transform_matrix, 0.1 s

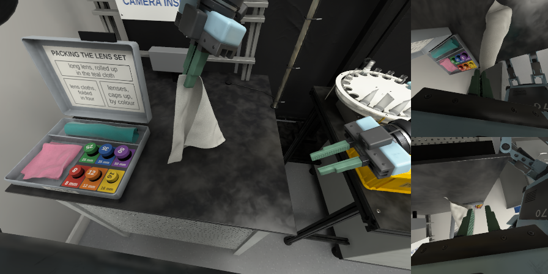R 435 -213 144, -17 81 -56, -98 -21 -1, 26. L 497 86 284, -19 37 -91, -67 -72 -16, 2. Base. Head 8 50. Camera 203 11 468, 64 9 -77, 14 -99 0
right matrix: 0.120 -0.979 -0.167 0.435 -0.544 -0.206 0.813 -0.213 -0.830 -0.007 -0.557 0.144; gripper: 0.026
left matrix: 0.714 -0.674 -0.188 0.497 -0.583 -0.721 0.374 0.086 -0.388 -0.158 -0.908 0.284; gripper: 0.002
base: 0.000 0.000 0.000
head: 0.140 0.872

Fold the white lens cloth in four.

right matrix: 0.049 -0.994 -0.099 0.433 -0.465 -0.111 0.878 -0.196 -0.884 0.004 -0.468 0.138
left matrix: 0.742 -0.622 -0.252 0.477 -0.516 -0.769 0.378 0.089 -0.428 -0.150 -0.891 0.305; gripper: 0.000
